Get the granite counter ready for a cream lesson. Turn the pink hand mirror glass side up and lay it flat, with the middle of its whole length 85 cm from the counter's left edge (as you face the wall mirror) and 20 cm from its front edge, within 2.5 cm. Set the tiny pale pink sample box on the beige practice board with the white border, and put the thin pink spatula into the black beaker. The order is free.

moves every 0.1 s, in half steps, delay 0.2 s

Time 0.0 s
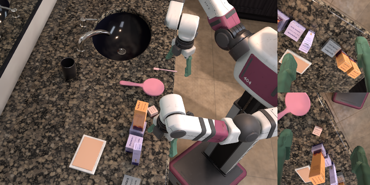C554 R549711443500600500561500421100e555635499 L529717360500600500562500421100e587678354

hold
R496500500
R487500499497502503500
R473502496493504505500
R454504493492506507500
R434506496489508511500
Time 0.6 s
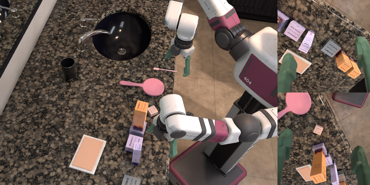C554 R547711443499600498561500420100e555637500 L529717360500600500562500421100e587678354

R417508497485512512460
R406514503485516512500
R401520511488520513500
R402526520489522511500e486558514
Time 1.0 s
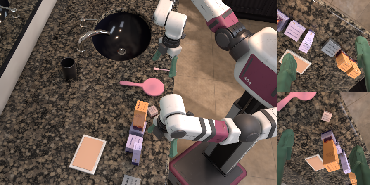C554 R532713442491599490554496416092e551646504 L529717360500600500562500421100e587678354

R408532528493524509500e487568516
R415542536494526507500
R421552540495528504500
R432562546499528503500
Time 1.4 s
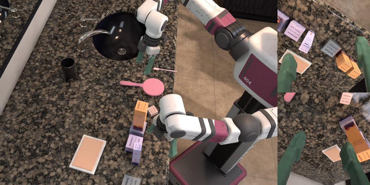C554 R511719447483597484540492409060e548661508 L529718360500600500562500421100e587678354

R444568548502528499500
R455574550502528495500
R469582551503526492500
R481586550506524489500
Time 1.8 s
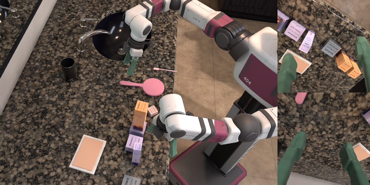C554 R498731456480597486523491403060e546678509 L529717360500600500562500421100e587678354

R493590548507524486500
R504590543507522486500
R513586538509520486500
R517574532507516486500
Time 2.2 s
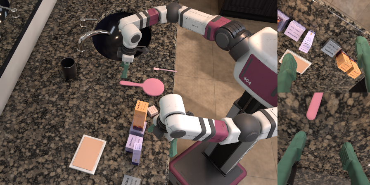C554 R493750467487599492503493400060e547694508 L529717360500600500562500421100e587678354

R520560524506512487500
R517544517504510490500
R512526508504506494500
R506512504
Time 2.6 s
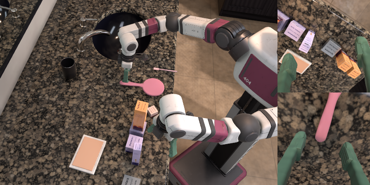C554 R497767474498600498490498400060e549704505 L529718360500600500562500421100e587678354

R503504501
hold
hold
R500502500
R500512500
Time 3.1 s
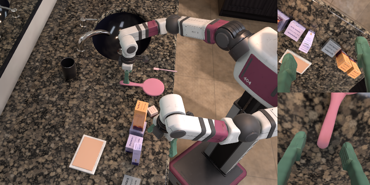C554 R498771475500600500488500401060e549707504 L529718360500600500562500421100e587678354

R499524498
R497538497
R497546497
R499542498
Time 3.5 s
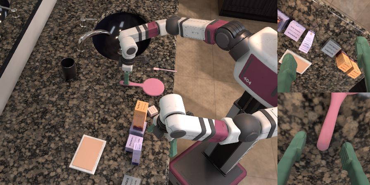C554 R498774475500600500488500401060e550709503 L529717360500600500562500421100e587678354

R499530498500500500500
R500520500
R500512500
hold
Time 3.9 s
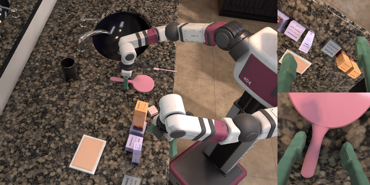C554 R498782475501600500488500401060e550714499 L529718360500600500562500421100e587678354

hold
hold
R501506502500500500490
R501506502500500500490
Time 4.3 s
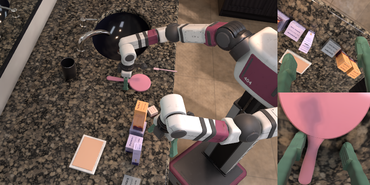C554 R498783475500600500488500401060e550715499 L529717360500600500562500421100e587678354

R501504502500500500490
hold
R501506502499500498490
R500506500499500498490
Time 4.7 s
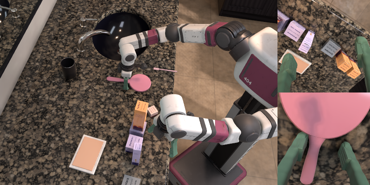C554 R498783475500600500488500401054e550715499 L529717359500600500562500421100e587678354

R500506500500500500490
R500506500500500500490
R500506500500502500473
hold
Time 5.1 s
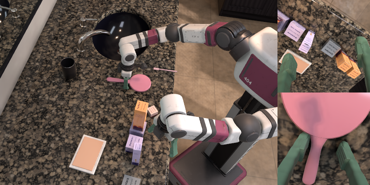C554 R498783475500600500488500401046e550715499 L529717360500600500562500421100e587678354

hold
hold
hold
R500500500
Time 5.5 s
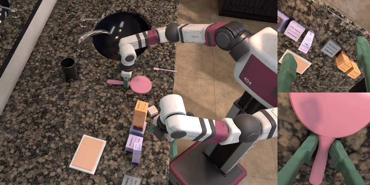C554 R498783474500600500487500401022e550715499 L529717359500600500562500421100e587678354

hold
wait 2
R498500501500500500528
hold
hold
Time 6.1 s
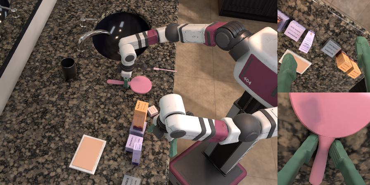C554 R498783474500600500487500401022e550715499 L529717360500600500562500421100e587678354

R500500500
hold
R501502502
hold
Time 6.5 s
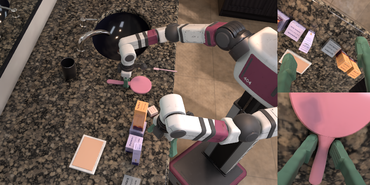C554 R497783474500600500487500401027e550715499 L529717360500600500562500421100e587678354

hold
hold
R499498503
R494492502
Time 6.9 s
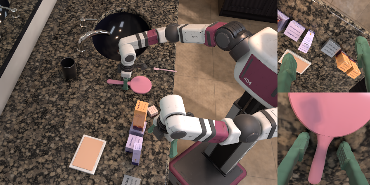C554 R497783474500600500487500401050e550715499 L529718359500600500562500421100e587678354

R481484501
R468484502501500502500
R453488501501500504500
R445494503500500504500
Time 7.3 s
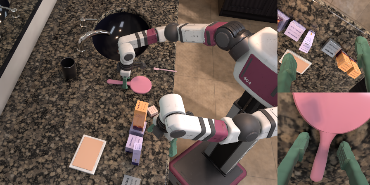C554 R496782475500600500487500401050e549714498 L529717360500600500562500421100e587678354

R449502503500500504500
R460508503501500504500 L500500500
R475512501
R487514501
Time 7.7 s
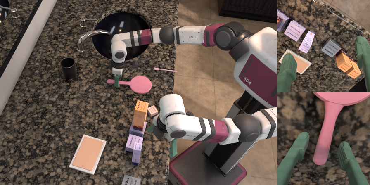C554 R486780476498600500487499401050e542712491 L529717360500600500562500421100e587678354

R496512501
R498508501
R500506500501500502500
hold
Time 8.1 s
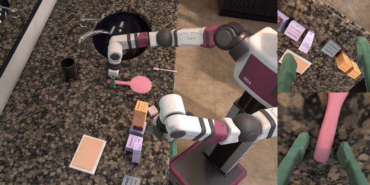C554 R481783476497600500487500401050e539712486 L529717360500600500562500421100e587678354

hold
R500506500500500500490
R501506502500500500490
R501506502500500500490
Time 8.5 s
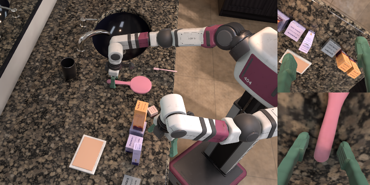C554 R481783476496600500487500401050e539713486 L529717360500600500562500421100e587678354

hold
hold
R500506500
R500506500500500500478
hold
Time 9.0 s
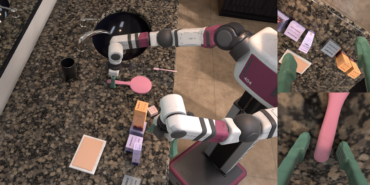C554 R481783476496600500487500401044e540713487 L529717360500600500562500421100e587678354

hold
hold
hold
hold
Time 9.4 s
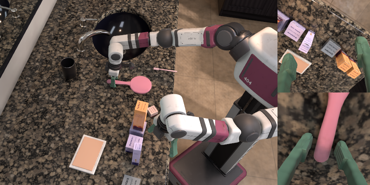C554 R481783476496600500487500401037e540713487 L529717360500600500562500421100e587678354

hold
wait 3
R500492500
R502476499
R508454499501500497500
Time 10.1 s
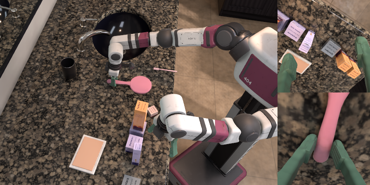C554 R481783476496600500487500401025e540713487 L529717360500600500562500421100e587678354

R514436499500500496500
R521424498499500496500
R526418496498500494500
R528416495500500494500
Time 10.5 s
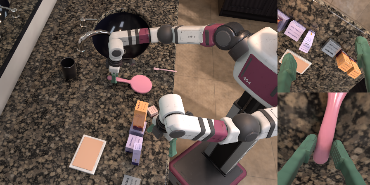C554 R482775476497600501487500401026e541710492 L529718360500600500562500421100e587678354

R528416495500500494500
R529416497499500492500
R526414496
R522412496499500496500
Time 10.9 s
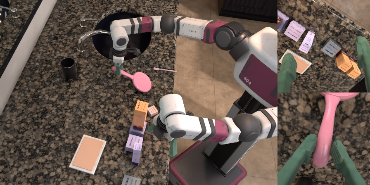C554 R488757475500600500487500401026e542701500 L529717360500600500562500421100e587678354

R517414495
R504420494500500506500
R489430494503500518500
R474458495503500529500
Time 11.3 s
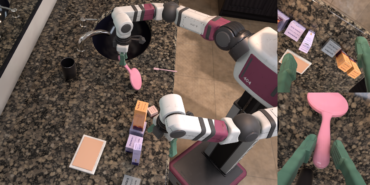C554 R493738474503600500487500401026e542689504 L529717360500600500562500421100e587678354

R464486495504500533500
R468500495503498525500
R479502496500498517500
hold
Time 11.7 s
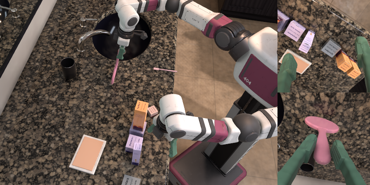C554 R488729473484599503487501401026e544679507 L529717360500600500562500421100e587678354

hold
R500498500
hold
hold
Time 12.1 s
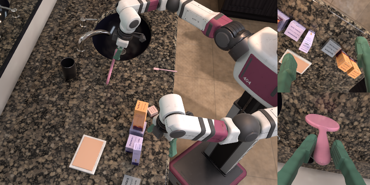C554 R485729472477597503488500401025e545679508 L529718360500600500562500421100e587678354

R502510499
R504520500
R514524499501500497500
R526522496500500496500
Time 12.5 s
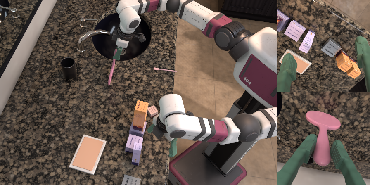C554 R485730473477597503488500401025e545680508 L529717360500600500562500421100e587678354

R536516494
R545508495499500498500
R552510495500500496500
R552514495500500494500
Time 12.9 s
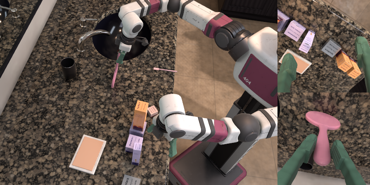C554 R489735472478598503488500401026e547679510 L529718360500600500562500421100e587678354

R553518494
R558524494500500494500
R558528494499500492500
R553530494e499452481
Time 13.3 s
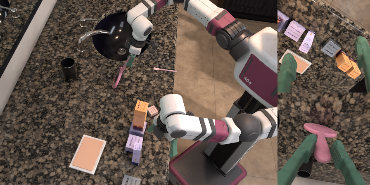C554 R501738470480598503488500401026e550668512 L529717360500600500562500421100e587678354

R555538493500500494500e504506505
R560548493499500492492e514562529
R560558493497500493500e519600538
R556566495499500492500e528620532
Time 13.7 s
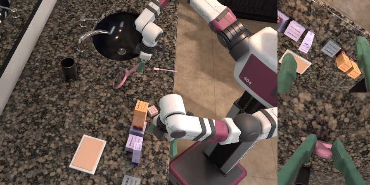C554 R512744469484599503488501401026e551660510 L529717360500600500562500421100e587678354

R552572495499500492500
R546576492499500492500
R538578493499500492500
R530578494501500491500
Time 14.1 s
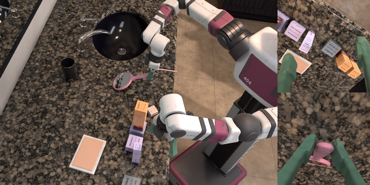C554 R525757468489599501488500401025e556685517 L529717360500600500562500421100e587678354

R521566498501500491500
R513552499499500492500
R506538500
R504526499499500496500
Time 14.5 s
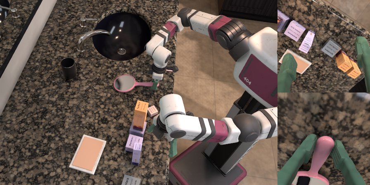C554 R533776466496600501488500401025e565707516 L529717360500600500562500421100e587678354

R502516499499500496500
R502510499499500496521
hold
hold
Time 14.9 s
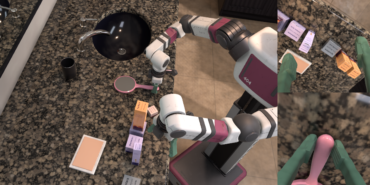C554 R534783467499600500487500401025e568714514 L529717360500600500562500421100e587678354

hold
hold
hold
hold
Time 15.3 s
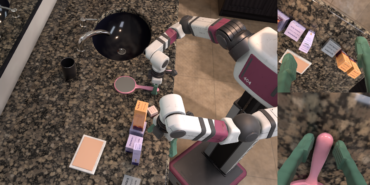C554 R534783466500600500487500401038e568714513 L529717360500600500562500421100e587678354

hold
R500496500 L500494500
R500482500e499484498 L500482500e500482500
R500466500e499466498 L502466499e500468500
R502456499e500458500 L502456499e500458500
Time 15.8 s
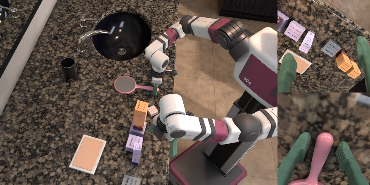C554 R534783466500600500487500401046e568714514 L529717360500600500562500421100e587677354

R502454499e498458501 L502456499e500456500
R500462500e501464497 L500464500e500462500
R500480500e503480497 L500480500
hold
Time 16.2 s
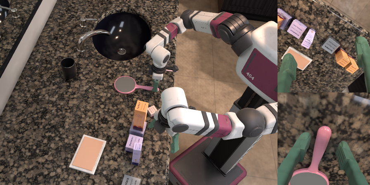C554 R534774466500600500487500401046e568705514 L529708360500600500562500421100e587669354

hold
hold
hold
R501498502
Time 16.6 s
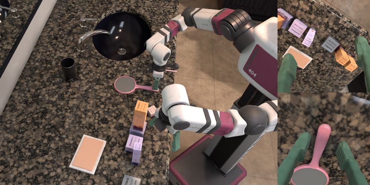C554 R534772466500600500487500401046e568702513 L529706360500600500562500421100e587666354

R505496507501500502500
R508494514501502504500
R517490526503502507500
R528486538501502508478
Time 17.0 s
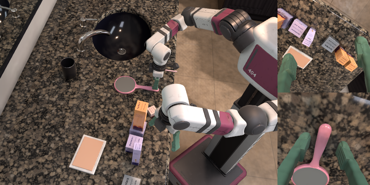C554 R534771467500600500487500401046e568702514 L529706360500600500562500421100e587666354

R537492556500502506500
R543498569501500504500
R546502578501500504500
R550502581501500504500
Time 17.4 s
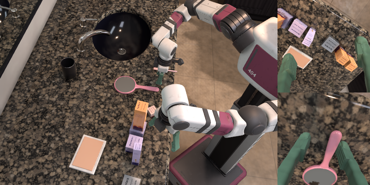C554 R539769473495600501486500401046e571690521 L529706360500600500562500421100e587666354

R554500577
R556500566500498500500
R549510547
R535518529499498498500
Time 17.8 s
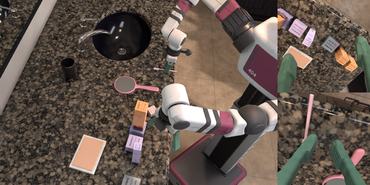C554 R551770493492600502486501401024e575671527 L529706360500600500562500421100e587666354

R520518513
R510514503
R503508497
hold
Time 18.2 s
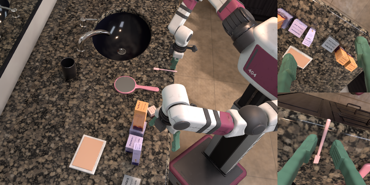C554 R559773500493600501487500401024e581669529 L529706360500600500562500421100e587666354

hold
R500500500
hold
hold
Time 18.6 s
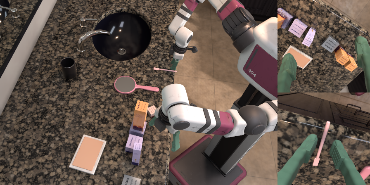C554 R559774500493600501487500401024e582671529 L529706360500600500562500421100e587666354

R504506499
R508516499
R511528500500498500500
R514538499
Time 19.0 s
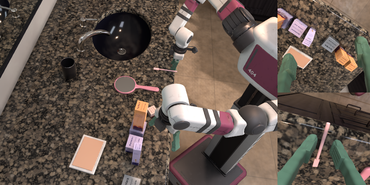C554 R560775500493600501487500401024e583672529 L529706360500600500562500421100e587666354

R511536500
R506528500
R502518499
R500512500
